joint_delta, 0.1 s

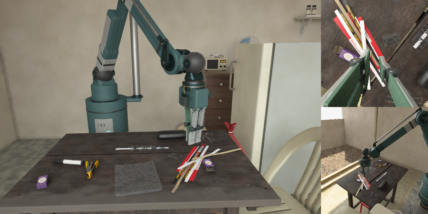R joints -36 36 131 -1 91 94, 722 507 99, 0 -1 -100, -84 -54 1, 22. Torso joints 88. Camera 1593 364 474, -96 2 -27, 2 100 -2

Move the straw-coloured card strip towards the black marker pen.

R475515490507497590500
